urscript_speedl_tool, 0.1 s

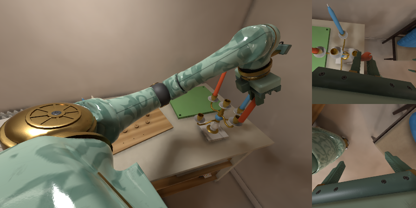R 441 618 -236, 0 100 0, 97 0 -25, 110. L 344 242 303, 56 83 5, 9 -1 -100, 16. Base. Head 50 41. Camera 1390, 0 66 75, 100 0 0

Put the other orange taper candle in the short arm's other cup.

speedl(in_tool([0.000, 0.000, 0.000, 0.00, 0.00, 0.00]), a=5) # right
rq_move(0) # right
speedl(in_tool([0.031, -0.082, 0.046, 0.00, 0.00, 0.00]), a=5) # left
rq_move(228) # left
set_base([0.000, 0.000, 0.00])
set_head([0.00, 0.00])
